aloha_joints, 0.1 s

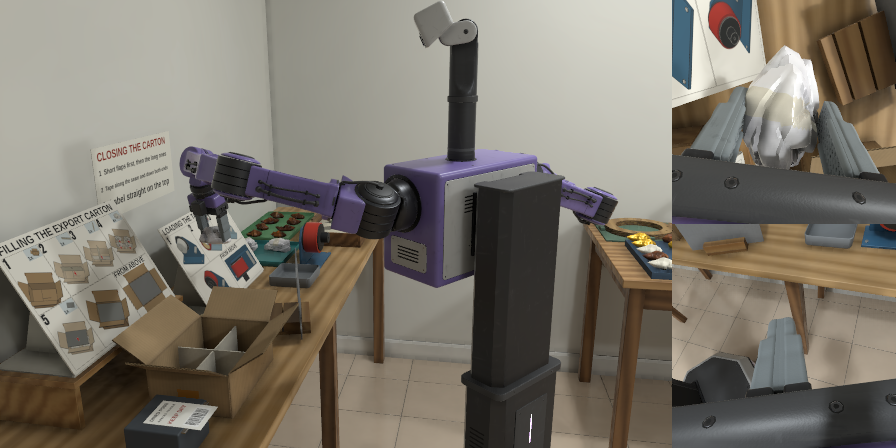R joints 138 120 51 121 95 87 -83, 403 -342 267, 37 75 -55, 90 -44 -1, 0. L joints 114 49 60 70 91 93 -81, 612 344 258, 8 -20 -98, -92 -38 0, 60. Torso joints 794. Base. Camera -831 1032 705, 77 -59 -26, -61 -79 -2
[1.989, 0.861, 1.055, 1.221, 1.581, 1.623, -1.413, 0.64, 2.411, 2.100, 0.886, 2.109, 1.664, 1.514, -1.457, 0.00, 0.794, 0.000, 0.000, 0.000]

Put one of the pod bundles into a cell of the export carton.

[1.987, 0.856, 1.055, 1.216, 1.581, 1.624, -1.414, 0.62, 2.412, 2.098, 0.883, 2.106, 1.665, 1.512, -1.457, 0.01, 0.794, -0.038, -0.002, 0.107]
